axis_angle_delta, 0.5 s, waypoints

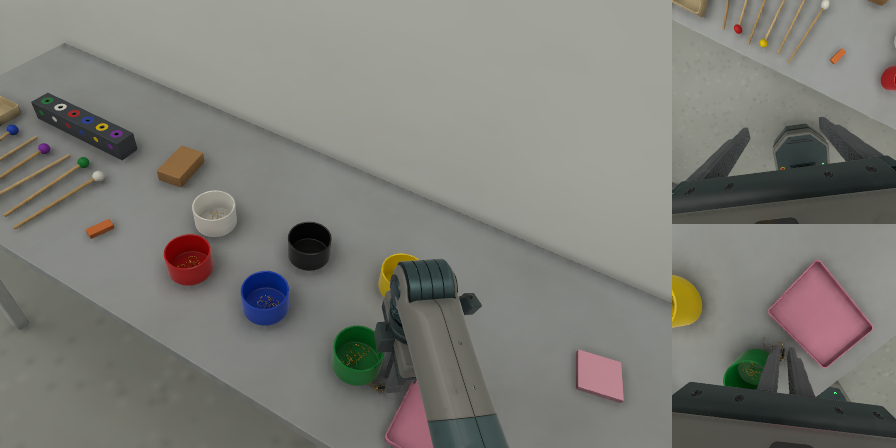R 430 -676 833, 0 1 -100, -100 -6 0, 14. L 644 79 1038, 0 0 -100, 0 -100 0, 128. Camera 54 -502 1630, 67 -10 -74, -7 -100 7

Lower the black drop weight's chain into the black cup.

right position: 0.0 0.0 -2.0; rotation: -0.11 -0.99 -0.07 0.2
left position: 0.0 0.0 0.0; rotation: -0.80 -0.59 0.03 0.1
